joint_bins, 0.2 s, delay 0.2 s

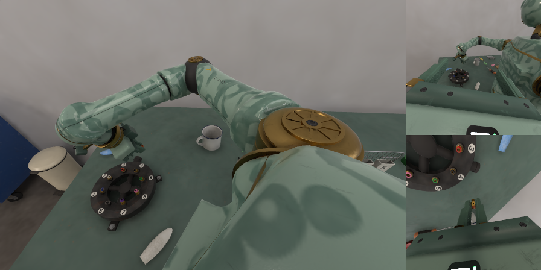R joints 94 41 -95 110 127 -143 -120, 458 -272 138, 7 -50 -87, 89 -37 28, 11. L joints 21 48 30 129 -72 94 -63, 314 241 408, 10 -99 -7, -99 -10 -12, 110. Torso joints 339. Base. Head -61 44. Camera 106 -72 529, 35 -63 -69, -87 -48 0

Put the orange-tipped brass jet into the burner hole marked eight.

125 100 126 111 131 131 106 0 129 128 128 128 128 128 129 255 127 128 128 128 128 128
